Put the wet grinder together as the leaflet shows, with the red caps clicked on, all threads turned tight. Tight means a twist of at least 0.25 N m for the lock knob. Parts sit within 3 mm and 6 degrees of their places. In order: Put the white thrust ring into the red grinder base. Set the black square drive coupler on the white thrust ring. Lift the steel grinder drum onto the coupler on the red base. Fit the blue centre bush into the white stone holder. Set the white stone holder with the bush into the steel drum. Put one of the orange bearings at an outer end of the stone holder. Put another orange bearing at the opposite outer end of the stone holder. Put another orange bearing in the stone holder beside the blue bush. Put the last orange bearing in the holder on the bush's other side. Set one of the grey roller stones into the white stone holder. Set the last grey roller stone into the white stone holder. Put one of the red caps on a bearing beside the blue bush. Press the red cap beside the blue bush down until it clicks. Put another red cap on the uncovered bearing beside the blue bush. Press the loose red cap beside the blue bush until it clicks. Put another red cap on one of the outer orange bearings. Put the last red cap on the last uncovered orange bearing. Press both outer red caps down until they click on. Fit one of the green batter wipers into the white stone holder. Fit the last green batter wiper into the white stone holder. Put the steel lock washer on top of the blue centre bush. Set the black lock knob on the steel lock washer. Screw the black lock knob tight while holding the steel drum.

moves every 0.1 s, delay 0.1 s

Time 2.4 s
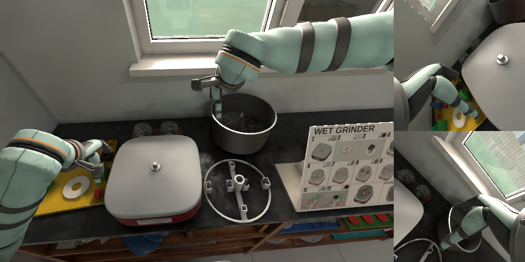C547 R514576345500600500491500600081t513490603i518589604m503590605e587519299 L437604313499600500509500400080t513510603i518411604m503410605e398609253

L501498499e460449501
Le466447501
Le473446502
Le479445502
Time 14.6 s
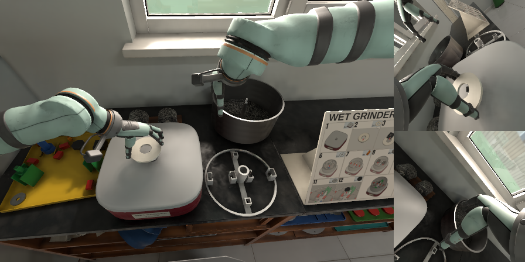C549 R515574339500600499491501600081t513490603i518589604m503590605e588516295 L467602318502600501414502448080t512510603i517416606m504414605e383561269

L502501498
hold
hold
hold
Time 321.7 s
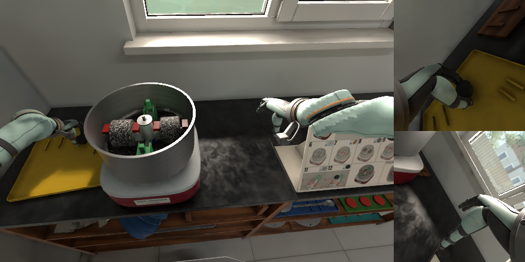C549 R553591338506596526463478590077t513493604i517581606m503584605e624536272 L387635354499600500507500400041t513488604i518434606m503434605e381579258

R461479498501470505500t500509500i500490500m500488500 Lt500490499i500505499m500502499
R460479498501469505500t500505499i500488500m500488500 L501497499t501487498i500508499m500504499
R460479498500468505500t499503498i500489500m500488500 L504486498500499500500
R459478498500468505500t499507499i500490500m500489500 L509471496t501488498i500509499m500505499
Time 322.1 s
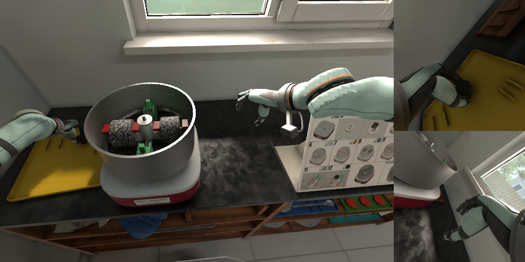C549 R536583337488596525428474565051t513505605i517568606m503569605e622534274 L388634354499600499507500400037t513484604i518435605m503435605e381579258

R459479499499468506500t500511500i500495500m500495500 L516456494500498500500
R459481500499468506500t500512500i500496500m500496500 L521444492500497500500
R459487500499468505500t500502500i500497500 L523439492500496500500
R460494498498468505500t500504499i500494499m500496499 L525439491500496499500
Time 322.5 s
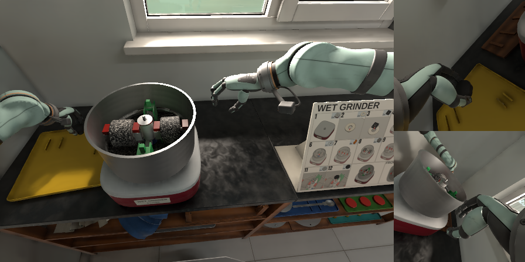C549 R517575337472595513408469525033t513515605i517560606m503561605e614535285 L395614352499600500511500401036t513485604i518436605m503435605e378572257

R464501498497471505500t500503500i501500500m500499500 L530441490499496499500
R468505498498475504500t500504500i500499500m500499500 L534442488499495500500
R477510498499482503500t501508499i500497499m500498500e470529520 L537444487500494500500
R485513498499489502500t500501500i500501500m500501500e477528513 L539446487500494499500
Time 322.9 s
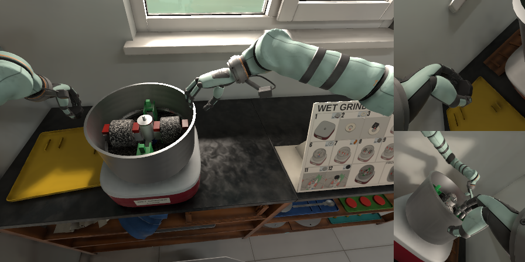C549 R502576336464593496408464488028t513518604i518558605m503559605e599547299 L408590347499600500518500402036t513485604i518436605m503435605e377560259

R493509498499494501500m500501500e487518506 L540447487499494499500
Re495506502 L540450486499494500500
Ri500502500 L543463485500494500500
L547478484500493500500
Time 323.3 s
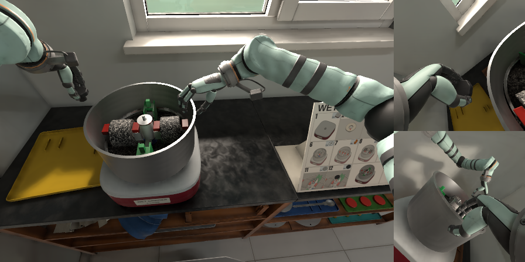C549 R499580335463593492409462481027t513519604i518559605m503559605e593555302 L425569342500600500527500404036t513485604i518436605m503435605e381548266

L554491482499492499500
L559499481499491499500
L560503480500491500500
L557505481500491500500
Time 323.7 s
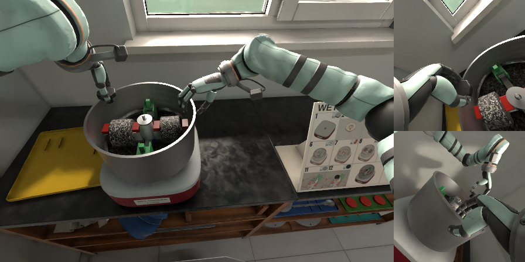C549 R499580336463593492409462481028t513519604i518560605m503560605e593555302 L449566335500600500539500408036t513485604i518436605m503435605e391538277

L544505484500493499500
L529504489500495499500
L514502494
hold
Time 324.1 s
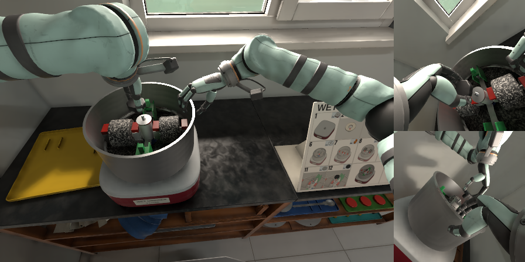C549 R498580336463593492409462481028t513519604i518560605m503560605e592555302 L466569329499600500548500412036t513485604i518436605m503435605e405529285

L499499499
hold
hold
hold
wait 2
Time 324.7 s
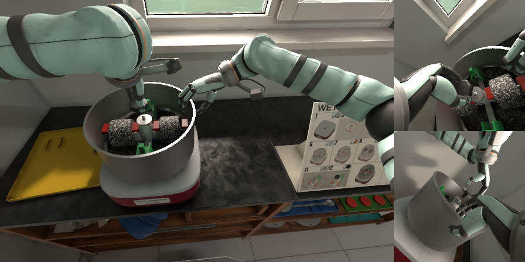C549 R499580336463593492409462481028t513519604i518560605m503560605e593555302 L466569329500600500548500412036t513485604i518436605m503435605e406529286

hold
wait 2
L500503498500500498500
L501507498500500497500
L500508499e499514503
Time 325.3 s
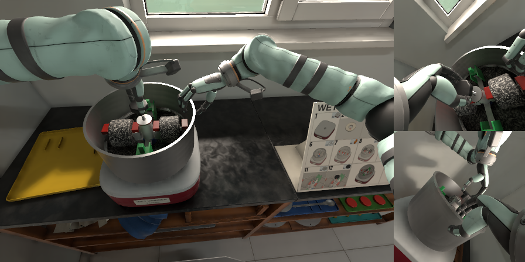C549 R499580336463593492409462481028t513519604i518560605m503560605e593555302 L466571329502600499548499412036t513485604i518436605m503435605e405530286

L500506499
L500506499
L500506498
L500503498
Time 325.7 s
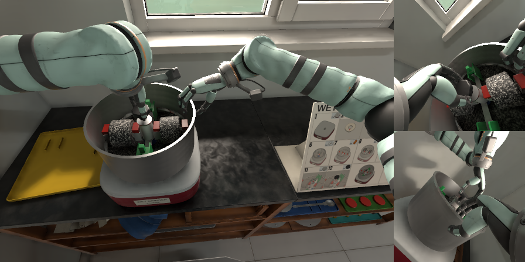C549 R499580336463593492409462481028t513519604i518560605m503560605e593555302 L466574329503600500548498412036t513485604i518436605m503436605e405534287

L500501499
L499500499
hold
hold
Rt500503500i500498500m500498500 L500500499500524500500t501486497i498510498m501504500
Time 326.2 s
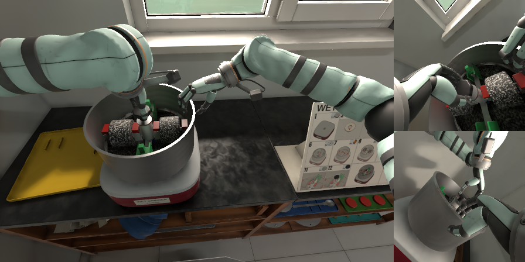C549 R498580336463593492409462481028t513519604i518560605m503560605e592555302 L466575329503600500548499412036t513485604i518436605m503436605e405534287

Rt500505500i500496500m500495500 L500501498500548499500t501484497i498511498
Ri500496500 L498501498500557499500
Rt500504500i500496500m500495500 L498500498500558500500e481554485
Rt500504500i500496500m500495500 L499500499500558500500i500512498
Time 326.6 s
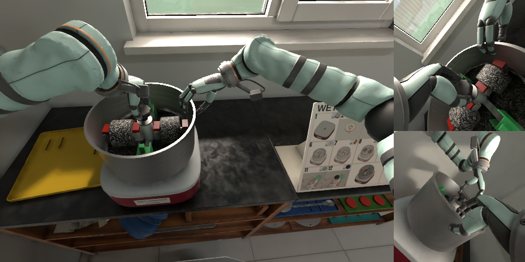C549 R499580336463593492409462481020t513523604i518556605m503555605e593555302 L467575329502600498482498402036t514484604i517435605m503436605e396550283

Ri500496500m500495500 L500501499500558500500
Rt500504500i500495500m500495500 L500500499500558499500e509527502
Rt500504500i500495500m500495500 L499500499500559499500
Rt500504500i500495500m500495500 L500501499500559500500e523507515
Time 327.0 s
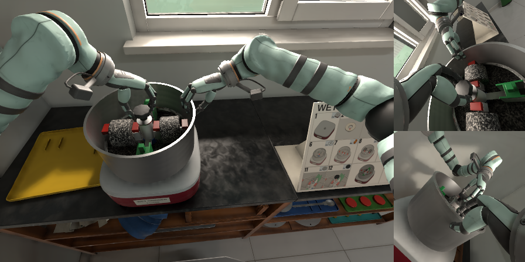C549 R499580336463593493409462481010t513527604i518551605m503549605e593555302 L466575329500600497413498450036t514484605i517435605m504436605e395565280

Rt499500500i500495500m500495500 L500500499500558500500
Ri500495500m500495500 L500500498500558500500t499485497m501505499
Rt500499500i500495500m500496500 L500500498500555500500
Rt500504499i500498499m500499499 L500500499500534500500
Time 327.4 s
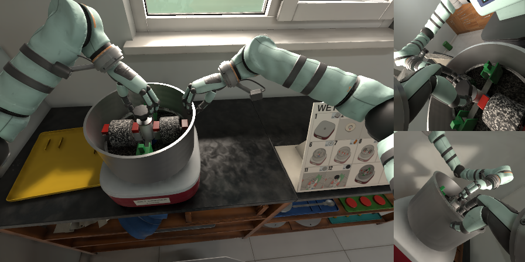C549 R499580336463593492409462481004t513528605i518545606m503544606e593555302 L466575329498600498406499534036t513484605i517436605m504436605e405564288

Rt501510497i499496497m500498498 L500500499500512500500
Rt501516495i499493496m500496497
Rt502516494i499492496
Rm501495498 Lt500488498i500508499m500504500
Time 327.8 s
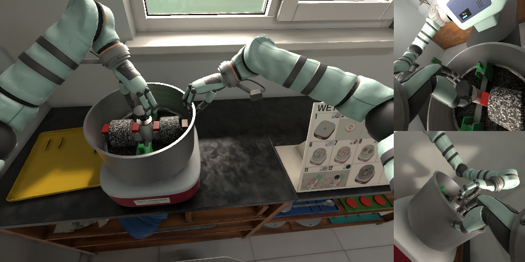C549 R499580336463593492409462481000t513531604i517543604m503544605e593555302 L466575329498600498415499552036t513485605i518436605m504436605e410559291

Rm501495497 Lt500496500i500503500m500501500
L500500498500498500500t500501500i500499500m500499500
Rt501514495 L500500499500493500500t500501500i500499500m500498500e500508499
L499500499500485500500t500501500i500498500m500498500
L499500498500467500500t500502500i500497500m500497500
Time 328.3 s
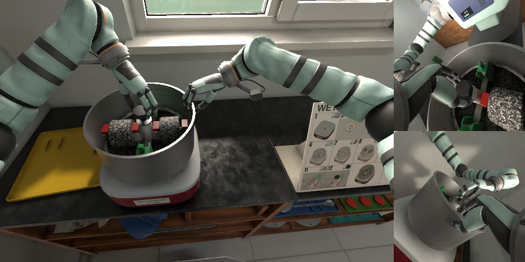C549 R499580336463593492409462481000t513531604i517543604m504544605e593555302 L466575329498600498412499548039t513487605i518435606m504435605e409561290

L499499498500450500500t500505500i500495500m500495500e476518483
L499498498501443500500
L500498499501442500500i500498500m500498500e476504482
L500498499500442500500t500501500
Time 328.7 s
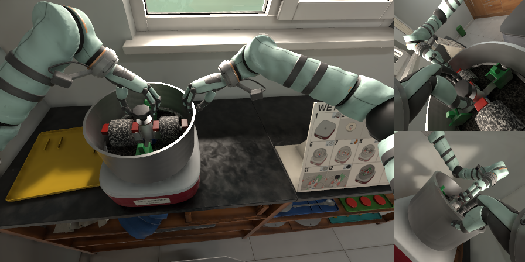C549 R499580335463593492409462481000t513531604i517543604m504544605e593554302 L466575328498600497401498483048t513491605i518430606m504430605e399566283

R500498499 L500498499500442500500e486485492
L500498499501441499500
L500499499500441499500
L500499499500441500500
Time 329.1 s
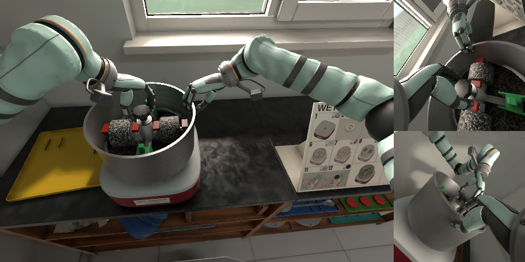C549 R499580336463593492409462481000t512531604i517543604m504544605e593555302 L466575329501600497451498413049t513492605i518430606m504430605e393559279

L501498500500441500500
L501497500500441500500
L500497499501442500500
Re498501501 L500498499501449500500e543442506
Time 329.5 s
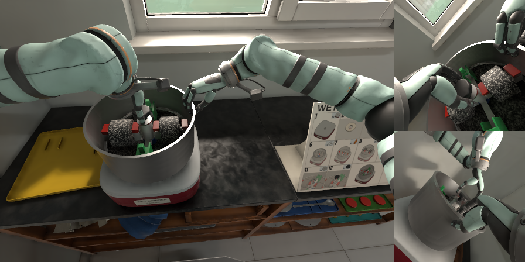C549 R499580336463593492409462481000t513531604i517543604m504544605e593555302 L466576329503600498536498407049t513492605i518430606m504430605e402537286

L501499498500456500500e549432495
L500498498499462500500e559426484
L498495499501477500500e540453485
L498495500501492500500e516485494
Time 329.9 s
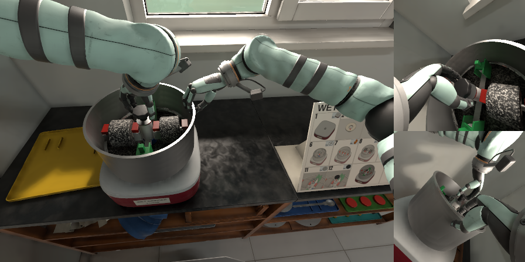C549 R499580336463593492409462481000t513531604i517543604m504544605e593555302 L467576329503600500587498451049t513492605i518430606m504430605e424508284

hold
L498499499500500500500
hold
hold
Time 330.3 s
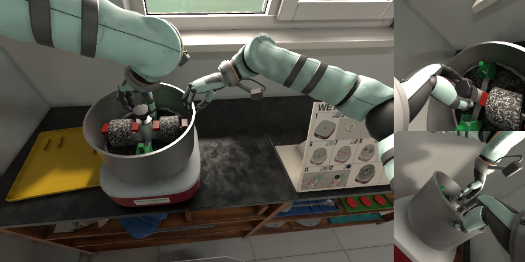C549 R499580336463593492409462481000t512531604i517544604m503544605e593554302 L466575329503600501591498458049t513492605i518430606m504430605e428503282

hold
hold
L498499499
hold
L498499498
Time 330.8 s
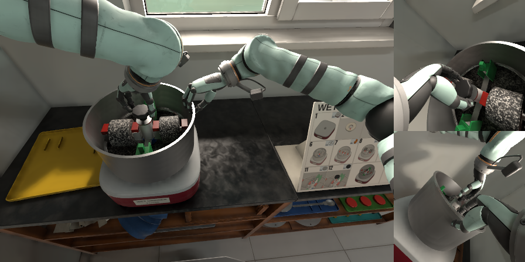C549 R499580335463593492409462481000t512532604i517544604m503544605e592555302 L466575329502600501590498457049t513492605i518430606m504430605e427503282

hold
hold
hold
L499499499500502500500t500495500i500505500m500505500
